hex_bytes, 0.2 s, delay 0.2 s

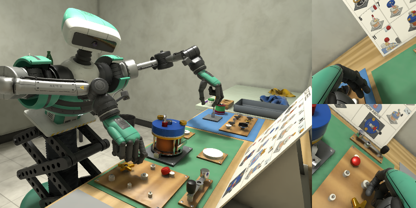R -62 328 588, -1 100 0, 85 1 -53, 19, tips 17 23 107, 17 70 108, 6 43 74, -10 40 66, -22 39 60. L 235 224 932, 0 100 0, -89 0 45, 29, tips 15 -24 124, 24 -69 125, 6 -69 125, -10 -40 66, -22 -40 59. Base. Camera 356, 1 25 97, 100 -5 0

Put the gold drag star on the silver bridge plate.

80C7EC8998007FF7ECCE2800800800800800800800800800800800800800800800800800800800800800B1C800800800800800800800800800800800800800800800800800800
